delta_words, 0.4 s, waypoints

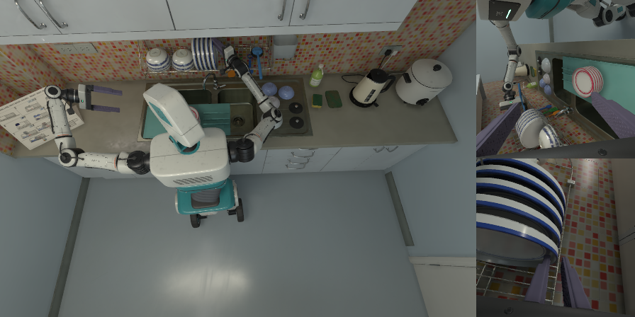R -152 930 1119, -60 -5 80, -4 -100 -9, 20. L -629 952 721, 84 50 18, -49 86 -11, 128. Base. Camera 1350, -2 92 39, 100 2 0

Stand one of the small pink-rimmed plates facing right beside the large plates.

R right 19 up 3 near 13 tipaway 1 L right 0 B500500500
